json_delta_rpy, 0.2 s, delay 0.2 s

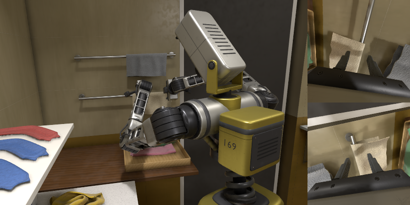R 598 -133 332, 90 -28 -35, -33 12 -94, 52. L 655 26 335, 90 -27 -34, 32 -12 94, 52. Base. Camera -470 558 571, 85 -47 -23, -49 -87 -3

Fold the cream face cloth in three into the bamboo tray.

{"right": {"position": {"x": 7.3, "y": -2.3, "z": -1.9}, "rotation": {"roll": -0.2, "pitch": -0.1, "yaw": 0.0}}, "left": {"position": {"x": 6.9, "y": -2.6, "z": -1.9}}}
